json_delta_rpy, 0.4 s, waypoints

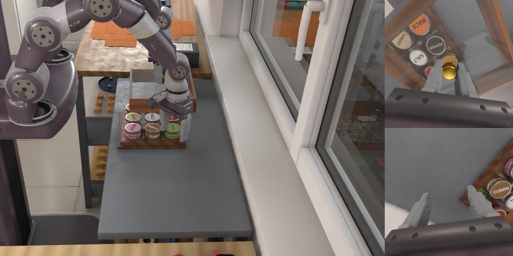R 471 -164 128, -1 1 -100, -70 71 1, 70. L 441 121 164, 0 0 -100, 70 71 1, 27. Base. Camera 376 -1296 893, 11 83 -55, 99 -9 6

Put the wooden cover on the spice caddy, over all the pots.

{"right": {"position": {"x": -1.8, "y": -84.1, "z": -7.2}, "rotation": {"roll": -0.4, "pitch": 0.1, "yaw": 0.0}}, "left": {"position": {"x": -33.1, "y": -80.1, "z": -14.3}, "rotation": {"roll": -0.5, "pitch": 0.0, "yaw": -0.5}, "grip": 0.00}, "base": {"forward": 0.1, "left": 0.0, "turn_left": 0.0}}
